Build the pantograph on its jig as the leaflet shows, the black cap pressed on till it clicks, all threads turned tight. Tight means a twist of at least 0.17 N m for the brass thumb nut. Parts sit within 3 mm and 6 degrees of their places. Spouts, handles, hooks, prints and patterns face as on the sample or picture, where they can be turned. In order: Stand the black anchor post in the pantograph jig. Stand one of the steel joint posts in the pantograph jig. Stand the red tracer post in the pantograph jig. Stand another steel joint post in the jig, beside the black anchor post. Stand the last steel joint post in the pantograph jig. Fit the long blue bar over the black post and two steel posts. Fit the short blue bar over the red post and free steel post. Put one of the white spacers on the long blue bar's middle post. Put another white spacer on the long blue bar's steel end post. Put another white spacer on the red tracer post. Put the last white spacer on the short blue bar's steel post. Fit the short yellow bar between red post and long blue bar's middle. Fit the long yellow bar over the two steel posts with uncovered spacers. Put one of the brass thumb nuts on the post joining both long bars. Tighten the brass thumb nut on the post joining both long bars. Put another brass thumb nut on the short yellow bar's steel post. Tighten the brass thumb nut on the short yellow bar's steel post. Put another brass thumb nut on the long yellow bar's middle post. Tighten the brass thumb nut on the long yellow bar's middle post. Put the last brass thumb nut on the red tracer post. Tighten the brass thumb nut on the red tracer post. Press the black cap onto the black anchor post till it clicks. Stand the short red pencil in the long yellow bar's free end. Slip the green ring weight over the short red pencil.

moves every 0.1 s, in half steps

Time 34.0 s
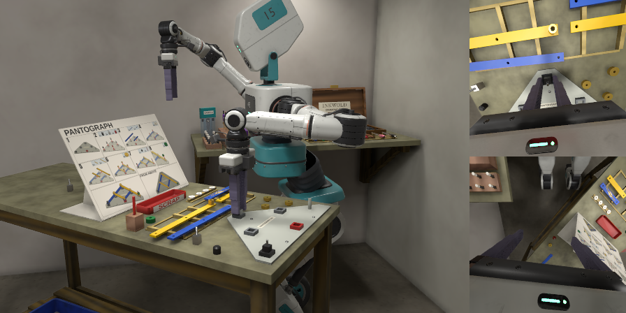C513 R433532668501600500498500400127e471489728 L497603535500600501551499586027e570543519

R490502497500524496500 L500438500
R486500495500530496487 L498416500
R483500493500534496500 L496402502
R483500493500534496492 L492404503
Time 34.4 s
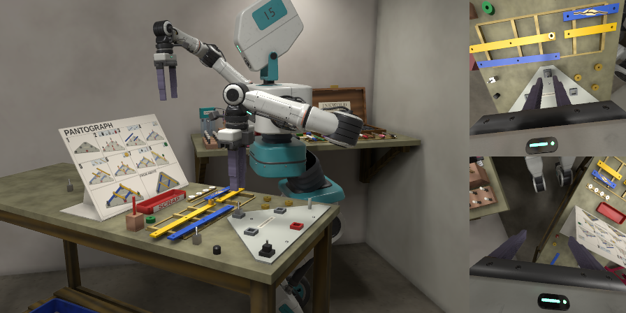C513 R430532667504600499475500403104e470489725 L496584536500600501551500586027e566543518

R488500495498524496500 L492434503
R494500496498512498500 L492468503
R498500498500506500500 L492484503
R498500498500506500500 L492486501
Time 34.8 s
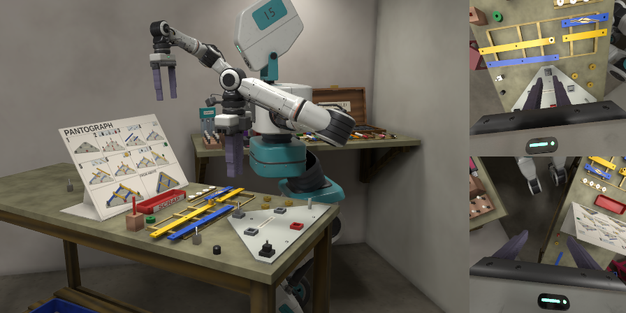C513 R429532666505600498466500406104e469489723 L494577536500600501551499586027e560541516

R496500498500506500500 L490486501
R498500498500506498500 L490486503
R498500500500506498500 L492486503
R496500500500506500500e500500498 L492486501e490486499
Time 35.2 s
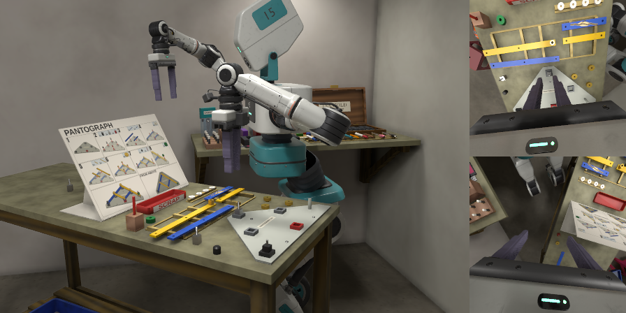C513 R428532666506600498462500408104e469490723 L493574536500600501551499586027e556540515

R496500498500506500500e504496498 L492486503e492482499
R498500498500506500500 L492488503e490484499
R498500498500506500500e500496502 L492486501498500500500e492484499
R498500498498504498500e500504496 L492486503e492484501
